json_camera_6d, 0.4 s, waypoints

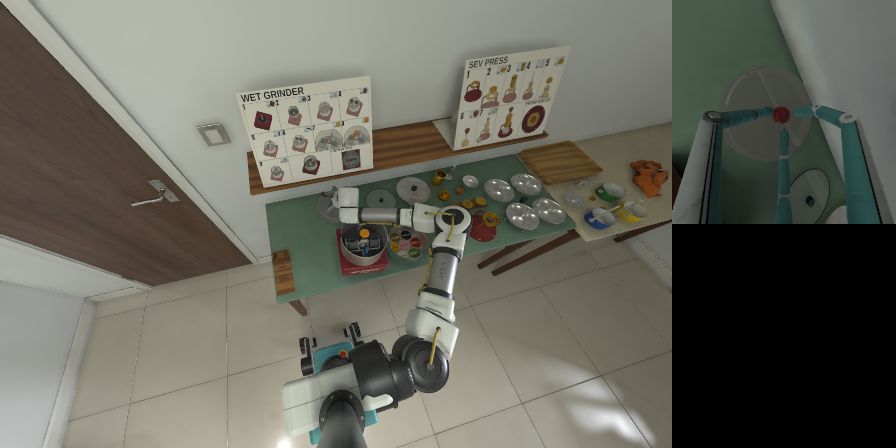R -7 -117 1137, -18 -5 98, 67 -73 9, 36, tips 0 -25 199, 21 12 199, -21 13 198. Base. Camera 1014, 0 -49 -87
{"arm": {"position": [-0.007, -0.117, 1.137], "rotation": [-0.715, -0.679, -0.168, 0.675, -0.732, 0.090], "gripper": 0.036, "thumb": [0.000, -0.025, 0.199], "index": [0.021, 0.012, 0.199], "middle": [-0.021, 0.013, 0.198]}, "base": [0.000, 0.000, 0.000]}

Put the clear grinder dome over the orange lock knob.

{"arm": {"position": [-0.012, -0.119, 1.163], "rotation": [-0.715, -0.678, -0.170, 0.674, -0.733, 0.089], "gripper": 0.042, "thumb": [0.000, -0.028, 0.200], "index": [0.023, 0.014, 0.200], "middle": [-0.024, 0.014, 0.199]}, "base": [0.000, 0.000, 0.000]}
